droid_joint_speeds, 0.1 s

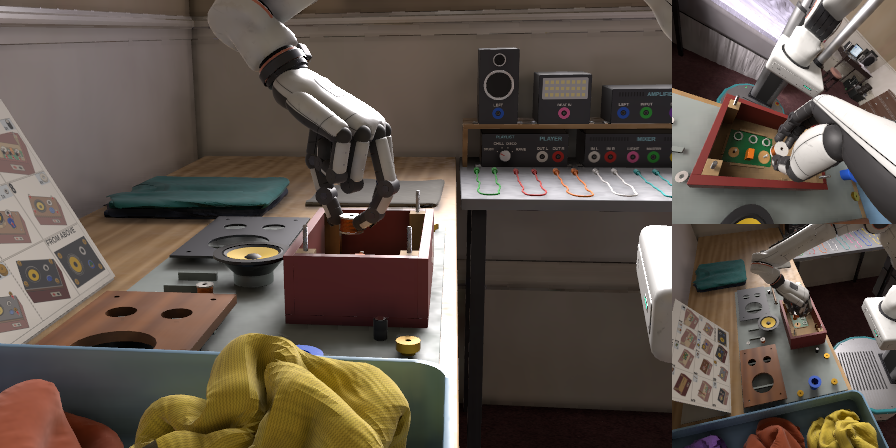R joints 1 37 81 -36 121 147, 552 -8 116, 0 -1 -100, -98 18 0, 22, tips 22 46 176, 34 90 178, 9 88 178, -15 60 80, -31 60 72. Torso joints 450. Base. Camera 257 999 347, 29 -93 -23, -96 -29 -2

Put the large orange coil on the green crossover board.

[0.05, 0.12, 0.13, 0.34, -0.40, 0.35, 0.95, 0.000, 0.000, 0.000, 0.000, 0.000, 0.000, 0.000, 0.000, 0.000, 0.000, 0.000, 0.000, 0.000, 0.000, 0.000, 0.000, 0.000, 0.000, 0.00]
